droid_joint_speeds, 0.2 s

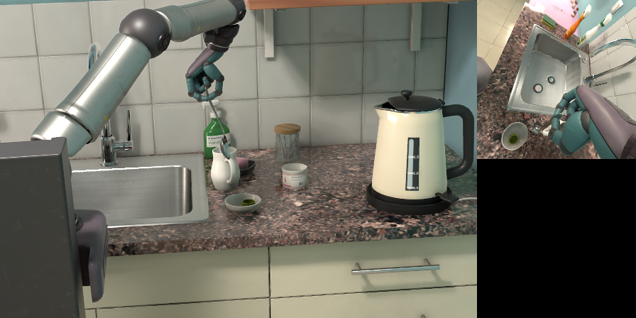R joints 48 53 21 37 7 92 -99, 560 -355 469, -6 -24 -97, 44 87 -24, 0, tips 19 37 106, 20 51 108, 7 45 62, -10 43 56, -22 42 50. Torso joints 870. Camera -1260 -211 920, 94 -11 -31, -13 -99 -3

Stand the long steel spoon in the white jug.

[0.05, -0.03, 0.03, -0.01, 0.20, -0.26, 0.43, 1.00, 0.000, 0.000, 0.000, 0.000, 0.000, 0.000, 0.000, 0.000, 0.000, 0.000, 0.000, 0.000, 0.000, 0.000, 0.000, 0.000]
